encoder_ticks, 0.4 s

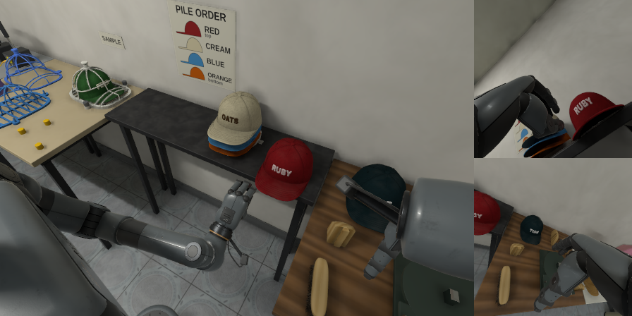R joints 51 132 -41 115 -70 58 -152, 455 -376 284, 0 1 -100, 97 -25 0, 96, tips 17 -13 122, 29 106 123, 6 107 125, -18 107 121. L joints 20 13 -62 104 92 78 -99, 547 -39 64, 95 20 -24, -24 0 -97, 10, tips 17 -20 124, 24 -46 119, 6 -47 117, -13 -46 114. Torso joints 577. Base. Camera 156 -299 656, 55 45 -70, 64 -77 1
2630,3551,1579,3361,1254,2712,318,96,17,-13,122,29,106,123,6,107,125,-18,107,121,2274,2201,1340,3237,3093,2936,925,10,17,-20,124,24,-46,119,6,-47,117,-13,-46,114,577,0,0,2048

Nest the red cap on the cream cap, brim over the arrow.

2631,3551,1580,3361,1255,2713,318,96,17,-13,122,29,106,124,6,107,125,-18,107,121,2316,2084,1337,3104,3103,2949,930,10,17,-20,124,23,-46,119,6,-47,117,-13,-46,114,576,0,0,2048
